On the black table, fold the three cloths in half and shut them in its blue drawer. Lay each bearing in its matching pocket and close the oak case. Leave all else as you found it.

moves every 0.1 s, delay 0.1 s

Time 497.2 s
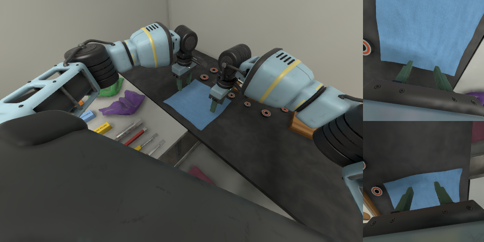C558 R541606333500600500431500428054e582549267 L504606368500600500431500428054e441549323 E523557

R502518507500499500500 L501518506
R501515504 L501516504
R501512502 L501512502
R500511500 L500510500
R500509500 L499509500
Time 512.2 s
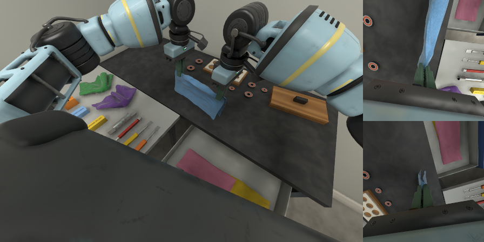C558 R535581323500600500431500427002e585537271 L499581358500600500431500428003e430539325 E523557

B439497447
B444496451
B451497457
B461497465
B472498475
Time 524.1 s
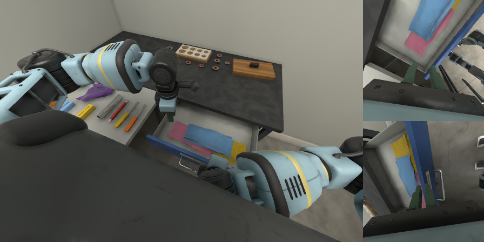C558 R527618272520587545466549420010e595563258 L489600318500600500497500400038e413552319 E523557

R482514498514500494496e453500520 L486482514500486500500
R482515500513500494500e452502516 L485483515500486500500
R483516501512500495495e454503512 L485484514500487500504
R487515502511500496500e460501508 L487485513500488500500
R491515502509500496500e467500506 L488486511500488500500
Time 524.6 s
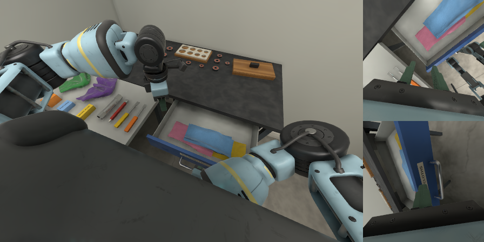C558 R518627271528571565472571435000e570563268 L481590325501600500523500403042e406547317 E523557

R497516505506500497500e479502502 L490487510500489501500
R501516508504500498500 L490489510500491501504
R504514509502500499500 L492491509500493500500
R505512508501500500500 L494493506500494500500
R503507505501500500500 L497496503
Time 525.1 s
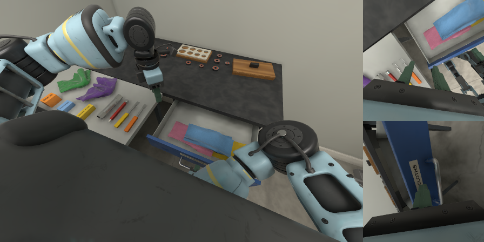C558 R517635275531563571475578442000e560564269 L476584331500600500540500408046e402544316 E523557

hold
hold
R500500500
hold
R502500504
R504500509
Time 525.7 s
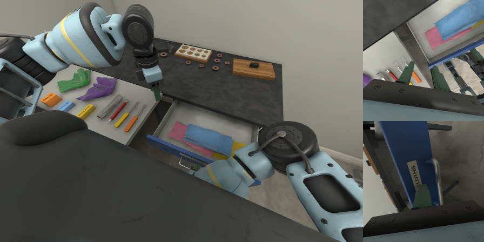C558 R518636276531562572475578443000e560565269 L476583331500600500541500409046e402543316 E523557

R505500513
R506500514
R508500518
R511500525 L500500501
R512500528
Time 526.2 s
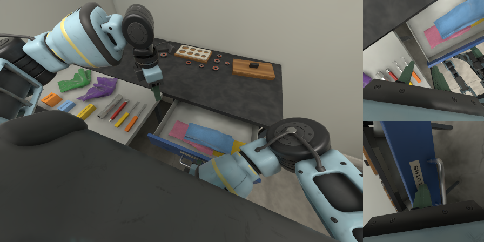C558 R520636282531563571475577442000e564562270 L476583331500600500541500409046e402544317 E523557

R512500529
R513500530
R513500531
R514500532
R514500533
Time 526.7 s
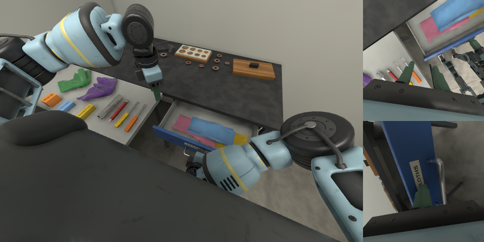C558 R525636293531563571475577442000e569558270 L476583331500600500541500409046e402544316 E523557

R514500533
R514501534
R514501535e508490500
R514501534e506490500
R514501534e506492500
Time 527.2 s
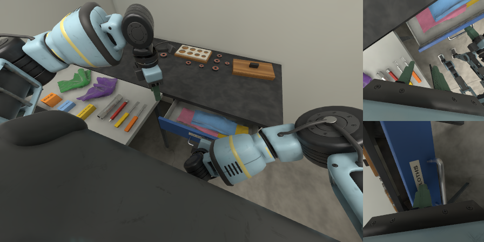C558 R531636306531563571475578442000e573553270 L476583331500600500541500409046e402544316 E523557

R514501533
R514501533
R513501533
R513501532
R512501530
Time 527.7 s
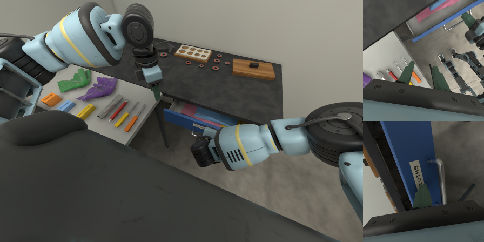C558 R537636319532563571475578442000e576550270 L476583331500600500541500409046e402543316 E523557

R511501529
R511501528
R510501526
R509501524
R508501523e497498501
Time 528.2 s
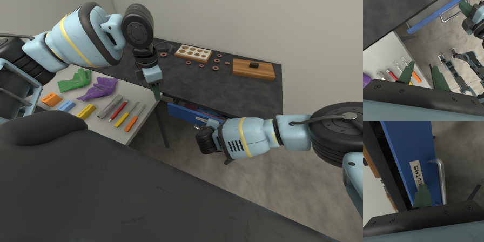C558 R541636329532563571475578442000e577550269 L476583331500600500541500409046e402543316 E523557

R508501522e497498501
R507501521
R507501520
R506501518
R505501515
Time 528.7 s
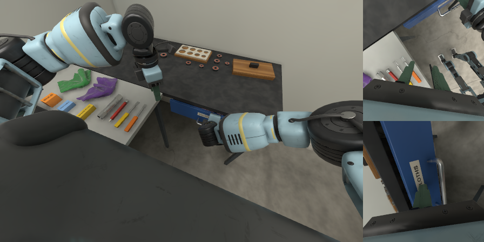C558 R544636336532563571475578442000e576549270 L476583331500600500541500409046e402544316 E523557

R503501512
hold
R502501509
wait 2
R502501510
R503501511
R503501512
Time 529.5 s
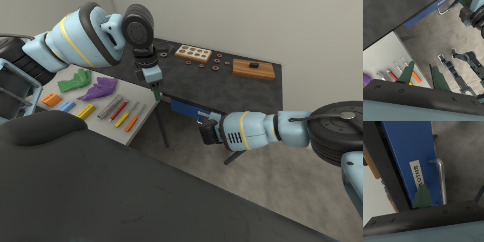C558 R545636338532563571475578443000e576549270 L476583331500600500541500409046e402544316 E523557

R503501512
R503501512
R503501512
hold
hold
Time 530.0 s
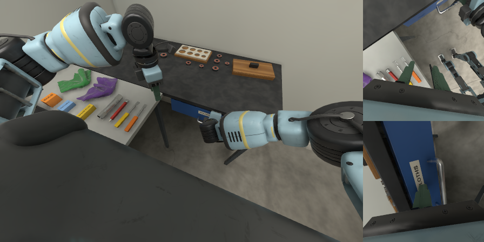C558 R545636339532563571475578442000e576550270 L476583331500600500541500409046e402544317 E523557

R501499504501499501510
R498497496501499501508
R494493485
R493489477500500500500
R494491473499500500504
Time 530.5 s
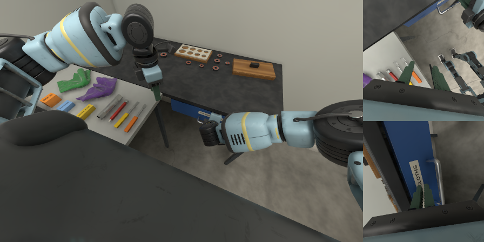C558 R544634334531563572475578442006e578548269 L476583331500600500541500409046e402543316 E523557

R497491475499500500514e506489499
R503490476497500501500e509485498
R509488476496500502510
R514486474494500503500
R519485471492500503510
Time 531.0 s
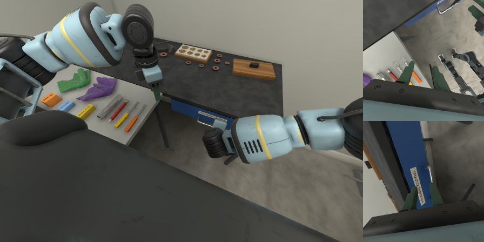C558 R545628320529567568473574439030e583541267 L476583331500600500541500409046e402543316 E523557

R523483469490500504500
R525482468489501505510
R526482468488501505500e537478473
R527482468488500505510e542483466
R528482469488500505500e542491462
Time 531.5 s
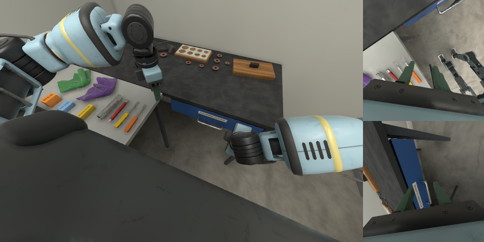C558 R558618303523581554468559426057e602529256 L476583331500600500541500409046e402544316 E523557

R527483471489500504507e537492460 Le499497500
R526483473490500504500e531490461
R525483474490500504507e529493459
R527483473490500504500e528494455
R527483472489500505507e522490455
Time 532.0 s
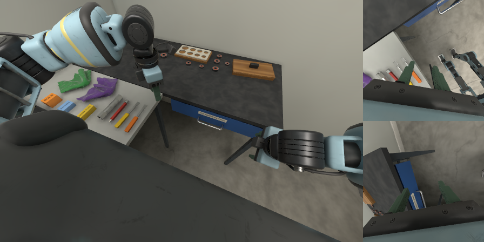C558 R572609287516592537464540416074e622524234 L476584331500600500541500409046e402542316 E523557

R528480473489500505500e520494453
R528481472489501504507e519504453
R528481473490501504500e514503456
R527484474490500504508e509500461
R526483475490500504500e507502463
